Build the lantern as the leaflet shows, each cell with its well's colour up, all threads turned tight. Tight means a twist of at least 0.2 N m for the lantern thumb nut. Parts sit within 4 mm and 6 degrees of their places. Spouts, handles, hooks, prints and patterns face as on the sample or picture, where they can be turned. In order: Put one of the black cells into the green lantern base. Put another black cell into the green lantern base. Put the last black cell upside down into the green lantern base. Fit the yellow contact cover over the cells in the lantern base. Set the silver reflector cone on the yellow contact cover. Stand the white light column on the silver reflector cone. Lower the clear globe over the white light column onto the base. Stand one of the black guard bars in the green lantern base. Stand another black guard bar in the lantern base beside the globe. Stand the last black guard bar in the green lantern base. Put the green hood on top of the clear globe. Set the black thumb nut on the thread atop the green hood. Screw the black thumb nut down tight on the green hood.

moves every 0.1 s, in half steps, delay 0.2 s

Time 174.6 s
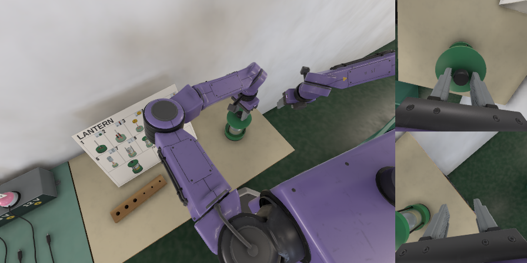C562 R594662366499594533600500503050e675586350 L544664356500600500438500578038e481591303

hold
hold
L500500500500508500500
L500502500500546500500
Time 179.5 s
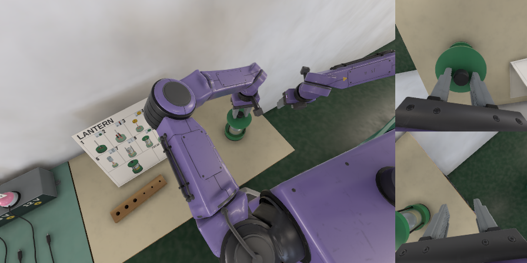C562 R594662366499594533600500503050e675586350 L544665356500600500403500475039e487576304

L500500500502348499500
L500500500502348499500
L500500500500348500500
L500500500500348500500
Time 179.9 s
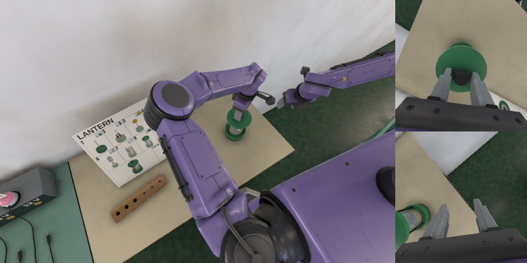C562 R594662366499594533600500503050e675586350 L544664356500600500452500412039e486578304

L500500500500348500500
L500500500500348500500
L499500498500348500500
L499500498500348500500
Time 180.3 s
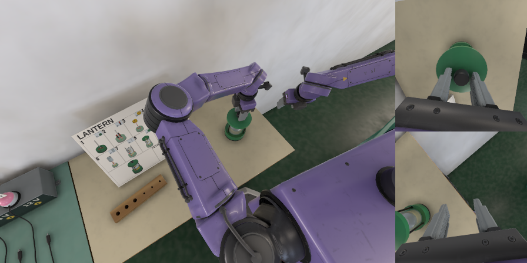C562 R594662366499594533600500503050e675586350 L544664356500600500531500405039e485579304

L500500500500350500500e498508501
L500500500500350500500
L500500500500348500500
L500500500500348500500
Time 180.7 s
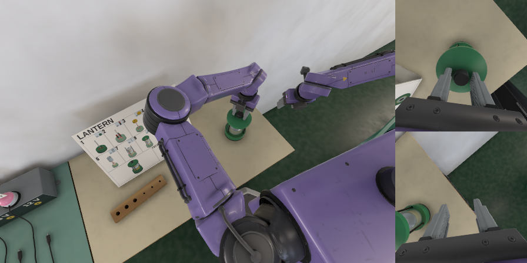C562 R594662366499594533600500503050e675586350 L544665355500600500591500458039e484581304

L500500500500348500500
L500500500501348502500
L500500500501348502500
L499500498500348500500
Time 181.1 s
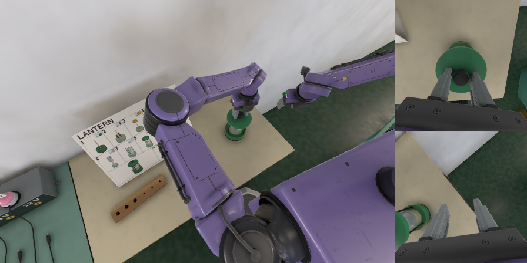C562 R594662366499594533600500503050e675586350 L544665356500600500593500537039e484583304

L500500500500348500500
L500500500500348500500
L500500500500348500500
L500500500500348500500
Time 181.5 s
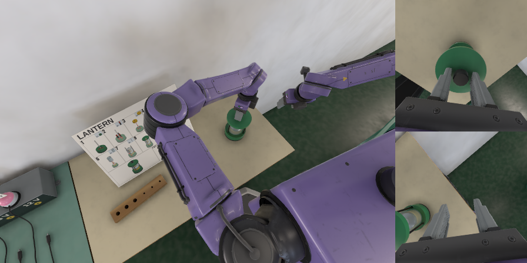C562 R594662366499594533600500503050e675586350 L544665356500600500537500593039e483586303

L500500500500356500500
L499500498500394500500
hold
hold
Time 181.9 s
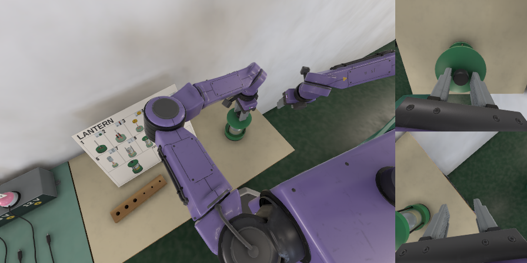C562 R594662366499594533600500503050e675586350 L544665356500600500457500590039e482589303

L500500500500492500462
hold
hold
hold
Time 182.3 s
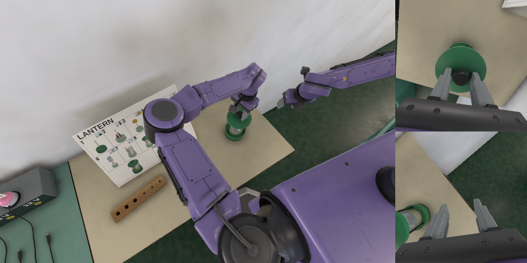C562 R594662366499594533600500503050e675586350 L544665355500600500435500576036e481591303

L500500500500508500500
L500502500500546500500
L500502500500590500500
L500504500500626500500
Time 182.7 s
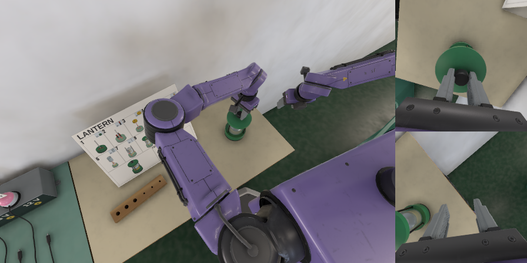C562 R594662365499594533600500503050e675586350 L544665355500600500435500576028e481591303

L500506500500644500500
L500506500500648500500
L500506500500652500500
L500506500500652500500
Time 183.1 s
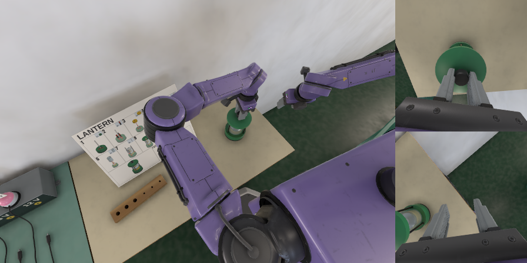C562 R594661365499594533600500503050e675586350 L544665355500600500485500599028e482588303

L500506500500652500500
L500506500500652500500
L500506500500652500500
L500506500500652500500
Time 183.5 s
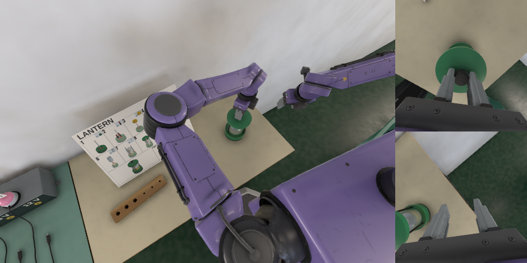C562 R594661365499594533600500503050e675586351 L544665355500600500561500579028e483585304

L500506500500652500500
L500506500500652500500
L500506500500652500500
L500506500500652500500
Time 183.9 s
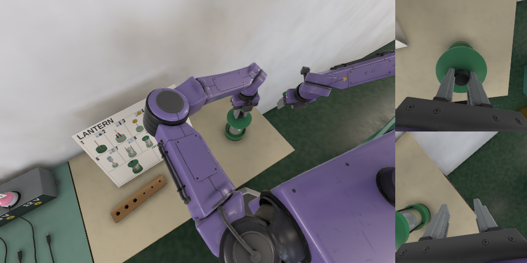C562 R594662365499594533600500503050e675586350 L544665355500600500600500509028e484582304

L500506500500652500500
L500506500500652500500
L500506500500652500500
L500506500500652500500
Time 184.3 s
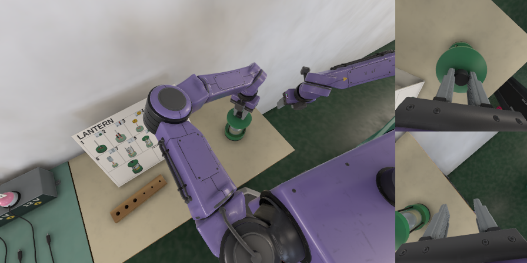C562 R594661365499594533600500503050e675586350 L544665355500600500575500434028e485580304

L500506500500652500500
L500506500500652500500
L500506500500652500500
L500506500500652500500
